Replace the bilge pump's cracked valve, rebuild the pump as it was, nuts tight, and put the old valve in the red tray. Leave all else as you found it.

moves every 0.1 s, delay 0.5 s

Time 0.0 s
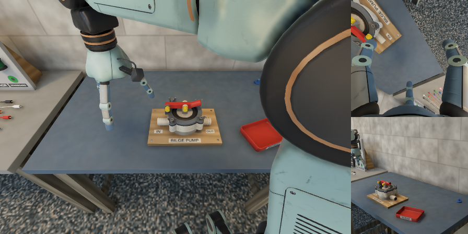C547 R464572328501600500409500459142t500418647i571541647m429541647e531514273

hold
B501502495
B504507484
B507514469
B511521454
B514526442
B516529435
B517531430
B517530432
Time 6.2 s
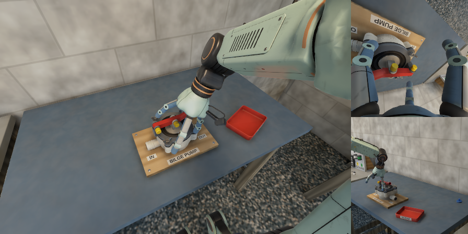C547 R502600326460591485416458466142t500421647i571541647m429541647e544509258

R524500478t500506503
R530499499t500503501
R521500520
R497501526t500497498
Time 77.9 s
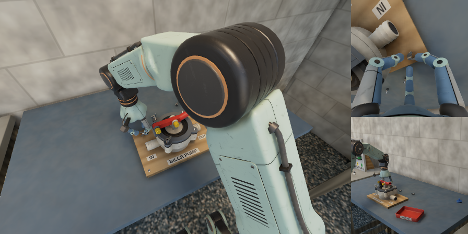C547 R467626347512599499420511560029t500478647i519511647m480512647e515527291

Rt500501500i501501501m505498500
Rt500503498i498499499m503498498
Rt500505498i495498498m505497497
Rt500505498
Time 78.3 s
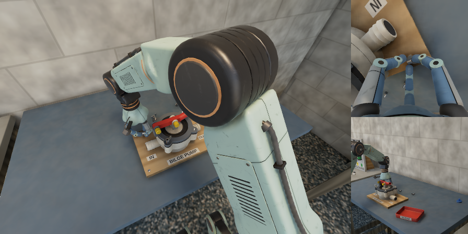C547 R467630347512599499420510560017t500484647i513507646m484509647e515529293

Ri496498498m504498498
hold
hold
hold
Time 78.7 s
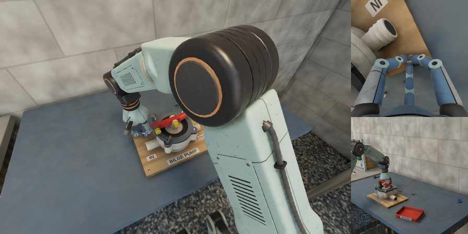C547 R468630348512599499420510559012t500485647i511506646m488507647e515528293

hold
R500501500
R500496500
R500490500
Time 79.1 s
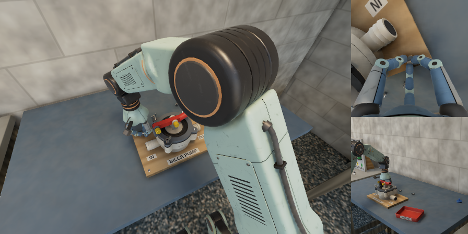C547 R468631348512599499420510559010t500486647i510506646m488507646e515528293

R496489504
R490492510
R480500520
R471507527
R472513526i497496498
R478516521
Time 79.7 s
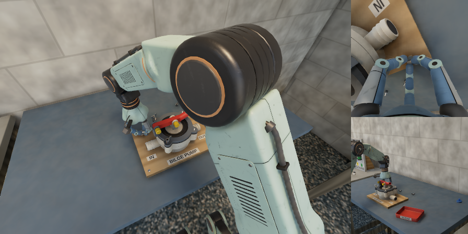C547 R467628348512599499420510559010t500486647i510506646m488507646e515528292

R488515512
R496512504
R500506501
R500502500
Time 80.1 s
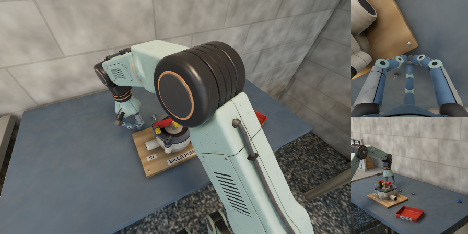C547 R458629357512599499420511559010t500486647i510506646m488507646e509535298

hold
hold
hold
Rt500502499i498499499m502498499
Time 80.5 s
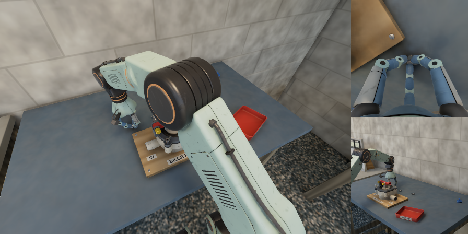C547 R453635361512599499420511559010t500486647i510506646m488507646e503544303

Rt500501500i499500500m501500500
Rt500498500i502501500m498501500
R500499500t500496500i504502500m496502500
R500494500t500489500i510505500m491505500
R500487500t500485499i514508500m488507500
R500483500t500489500
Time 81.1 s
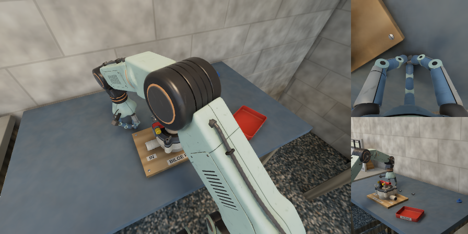C547 R453635361512599499420510559011t500486647i510506646m488507646e503544303

R500483500t500495500i507504501
R500490500t500499500
R500497500
hold
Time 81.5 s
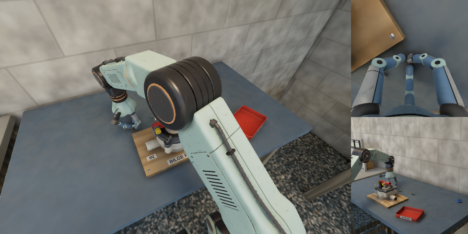C547 R453633361512599499420510559026t500478647i517510646m482511647e504543303

hold
R498494501503500504500t500494500i505503500m495503500
R495488503506500509500t500482500i515509500m485509500
R492484506507500512500t500472500i524514500m475514500
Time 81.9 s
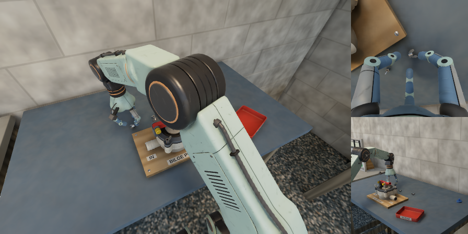C547 R453628361512599499420510559044t500470647i526515647m474515647e504542302

R489485509507500513500t500466500i530518500m469517500
R487488511508499514500t500468500i532518499m469518499
R486490511508499514500m478513499
R485490511508499514500t500492500
R485493511508499514500t500495499
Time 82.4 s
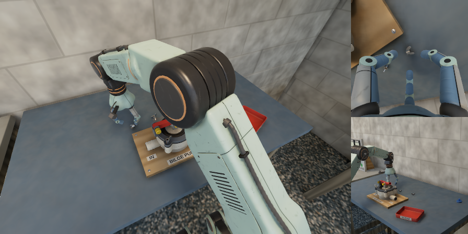C547 R451624363503600505419500559066t500458647i535520647m465520647e507538300

R486496510507500513500
R489498508505500510500
R494499505503500506500
hold
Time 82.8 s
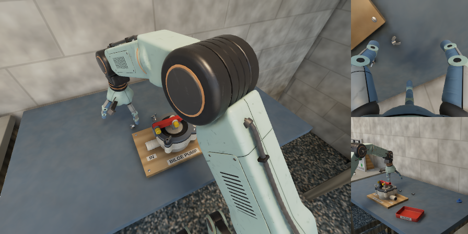C547 R445619367483597516421477557142t500422647i570540647m430540647e512532297

hold
hold
hold
hold
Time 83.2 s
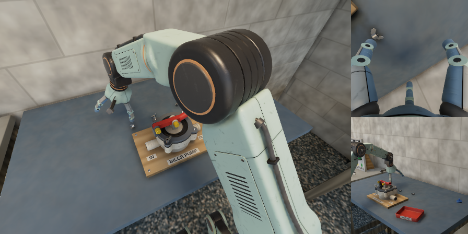C547 R439617371468592524426460554142t500418646i571541646m429541647e514530295

hold
R499509499
R499516499
R499515500
R500510500
R500508500
R500506500
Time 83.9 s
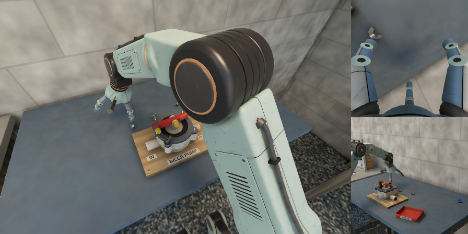C547 R439617372466591525427458554142t500418646i571541646m429541647e515530295

R500504500
R500503500500499500500
hold
R500503500501500501500
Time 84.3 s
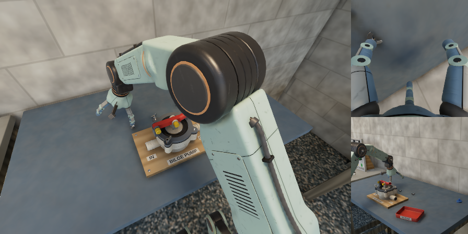C547 R439623372466591525427458554142t500418646i571541646m429541647e514531296

hold
Rt500499500
R499503501
hold
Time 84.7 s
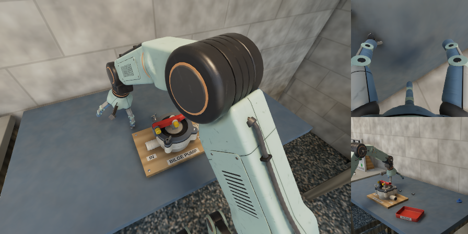C547 R439624372467591524426459554142t500418646i571541646m429541647e513532297

hold
hold
hold
R501502501t500501501
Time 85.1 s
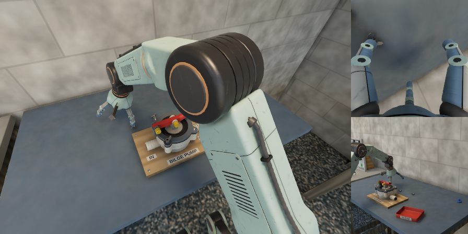C547 R439624372467591525426459554142t500418646i571541646m429541647e513532297

R502502501
R503502502
R504502502
R504502502
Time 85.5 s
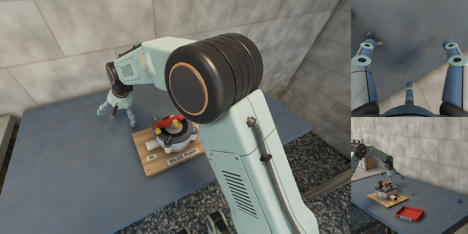C547 R439624372467591525426459554142t500417646i571541646m429541647e513532297

R504502502
R504502502
R504502502t500500499
R504502502t500500499
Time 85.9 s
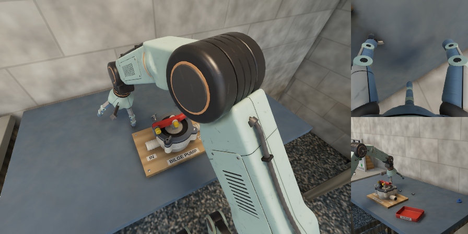C547 R440624372467591525427459554142t500418647i571541646m429541647e514532297

R504502502
R504502502
R505501502
R505499502
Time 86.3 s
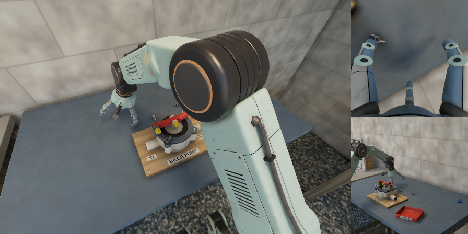C547 R442624373466591525427458553142t500418647i571541646m429541647e514531297

R505498502
R505494501
R503489501
R497488499
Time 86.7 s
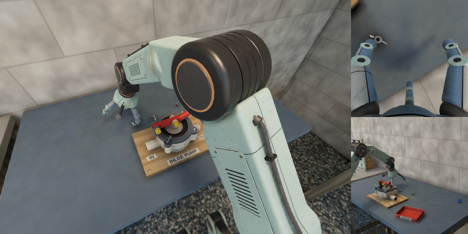C547 R443625374466591525427458553142t500418646i571541646m429541647e515531297

R490489496
R486489495
R488490495
R493494497
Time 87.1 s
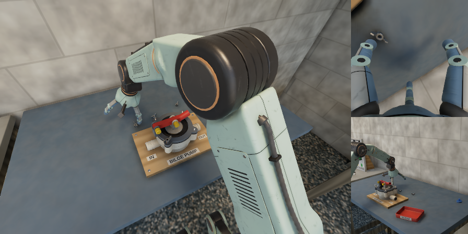C547 R446624374466591525427458553142t500418646i571541646m429541647e517530297

hold
R500500500
hold
R500500500
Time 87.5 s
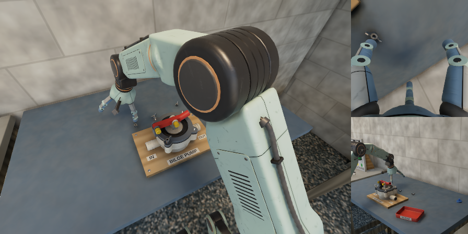C547 R442618373466591525427458553142t500418646i571541646m429541647e516529295

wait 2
R501489499499500499500t500512500i489494500m511494500
R503478497498501497500t500513500
R507469493497502496500t500511500i490495500m509495500
R512465488496502496500t500507500i491495499m509495499
R519468483496502495500t500505500i490494500m509494500
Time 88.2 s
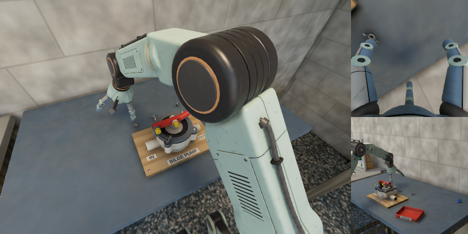C547 R440617372466591525427458553142t500418646i571541646m429541647e516529295

R524473478496502495500t500505500i490494500m509494500
R527480475495502495500t500505500i489494500m510494500
R529485474495502495500t500507500i490494500m510494500
R530490473496503495500t500508500i490494500m510494500
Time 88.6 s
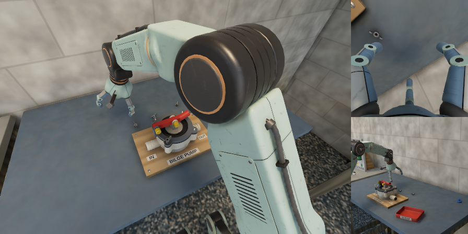C547 R442611371469592524426461555125t500430647i561535647m439536647e517528293

R531493471496503495500t500509500i490494500m510494500
R531496471495502494500t500509500i490494500m510494500
R531498472495502494500t500508500i490494500m511494500
R531501472495502495500t500511500i495497500m510495500
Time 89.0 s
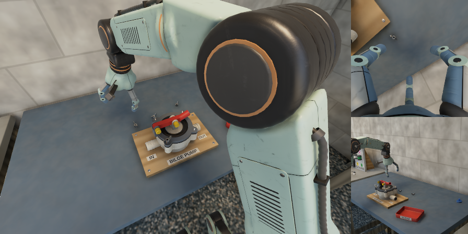C547 R452597362476595518426470560100t500438647i548528647m451528647e523521286

R531503471495502495500t500512500i495497500m505497500
R530505471495502495500t500512500m503498500
R530506472495502495500t500502499i496498499m504498499
R530508473496502494500t500502499i493496498m506496498
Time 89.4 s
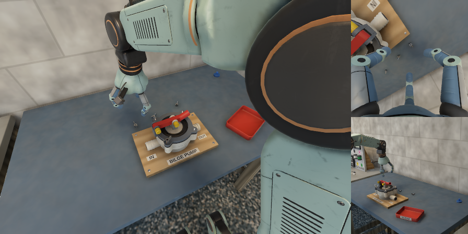C547 R466593349484598513426479564074t500449647i536521647m463521647e532515276

R529511474496502494500t500502500i498499500m502499500
R523513479496502496500t500506499i497498499m503498499
R515512486497502497500
R507507494t500502501i503502501m497502501
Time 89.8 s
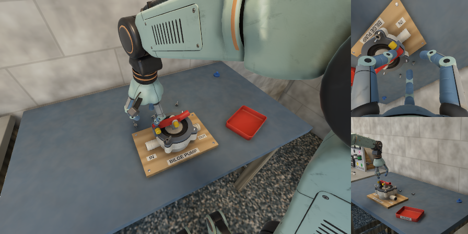C547 R480594336491599507427489567053t500463647i529517647m471516647e540511267

Rt500500501
hold
hold
hold
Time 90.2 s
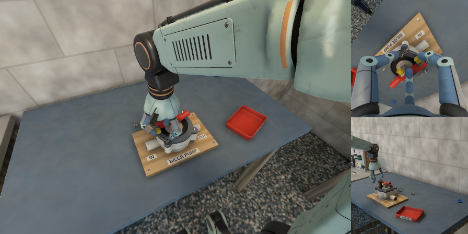C547 R492599325498600502429498570045t500466646i525514646m475514646e546509260

R500508501499504500500t500512500i489494500m511494500
R500516501499508500500
R499518501500507500500t500512500i489493500m512493500
R500516500t500504500i497498499m503498499
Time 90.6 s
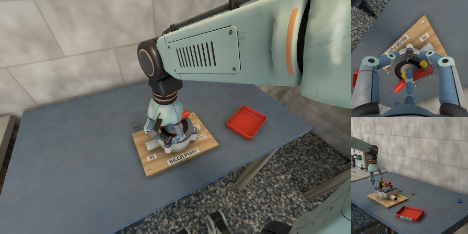C547 R494601323500600500429500571047t500468646i527516647m473516647e546509259

R500509500t500505498i494496497m506496497
Rt500505500i495497500m505497500
Ri497498501m503498501
Rt500503501i503501501m498501501
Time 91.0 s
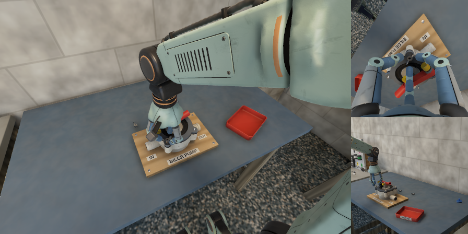C547 R494605323500600499435501576027t500479647i519511647m481511647e545510260

Rt500501499i498498498m503498498
Rt500502497i494496496m506496496
Rt500502498i494497497m505496497
Rt500504498i495497498m505496497
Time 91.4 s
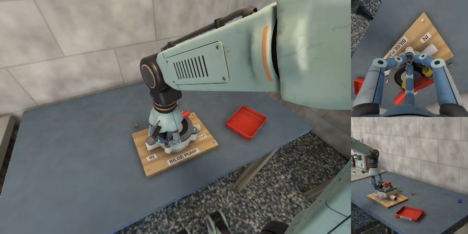C547 R494608323500600500436500576015t500485646i514508646m487508647e544510262

Ri497497499m504496498
hold
Rt500504499
R500500500500499500500i497496499
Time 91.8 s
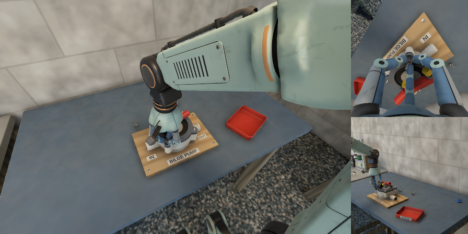C547 R494608323500600500436500576012t500486645i512507645m489508646e544510262

R500498500500493500500
R500495500500488500500
R500490498500489500500
R497487495500492500500
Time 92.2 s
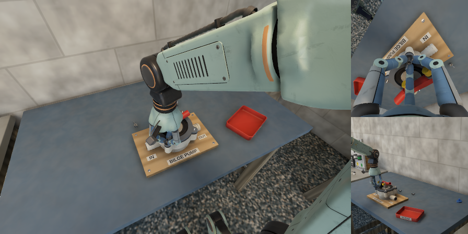C547 R494608323500600500436500576011t500486645i511507645m489507646e544510262

R488492485500497500500
R479500474i498496498m503496499
R473509465500502500500
R471518463
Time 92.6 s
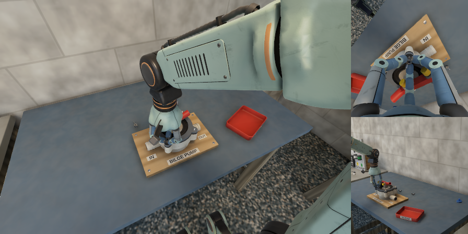C547 R494607323500600500427500568011t500486646i511507646m489507646e544510262

R470524463499502500500
R471528464499503500500
R472532465499503501500m502495498
R475535468
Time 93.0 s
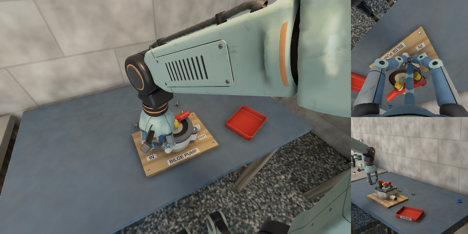C547 R487605315500600500424500565011t500486646i511506646m489507646e546509260

R480537474499502501500
R485538481
R491531490500501501500
R497520496
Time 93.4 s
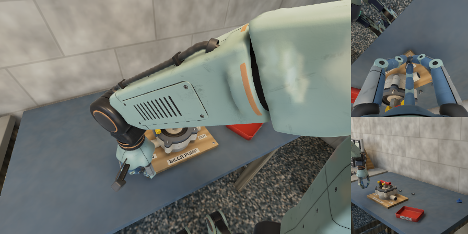C547 R474616299501600500427501568011t500485646i511506646m489507646e543510263

R500510499
hold
hold
Rt500502499i499498499m501498499
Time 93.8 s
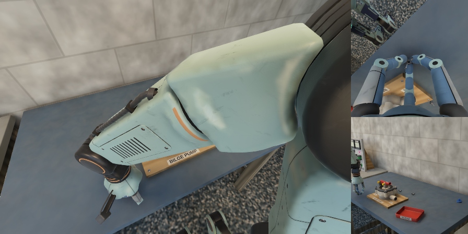C547 R467632289501600500428501570011t500485646i511506646m489506646e532513268

Rt500501500i499500500m501500500
Rt500498500i502501500m498501500
R500499500t500495500i504502500m496502500
R500491500500499500500t500489500i510505500m489506500
R501481501500497500500t500483500i515509500m484509500
